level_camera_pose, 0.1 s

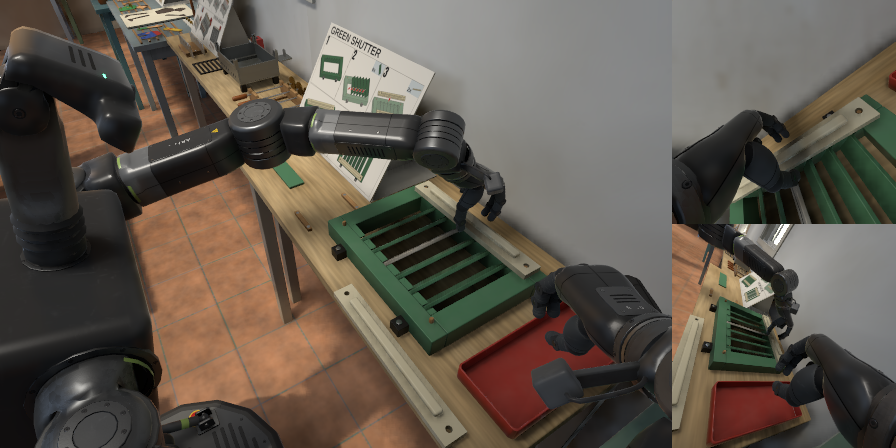R 228 413 281, 0 94 34, 1 -34 94, 15, tips 15 32 124, 23 62 125, 6 62 125, -10 40 66, -21 39 59. L 238 525 593, 0 100 0, -87 0 -49, 52, tips 15 -13 124, 24 -80 126, 6 -81 125, -10 -40 66, -21 -39 60. Base. Camera 592, -3 66 75, 100 5 0
R557603320500594534501466594015t500500500i500500500m500500500r500500500l500500500 L560631398500600500413500451052t500500500i500500500m500500500r500500500l500500500 B500500500

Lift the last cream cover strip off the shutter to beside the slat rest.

Rt500500499 L560634398500600500413500451053
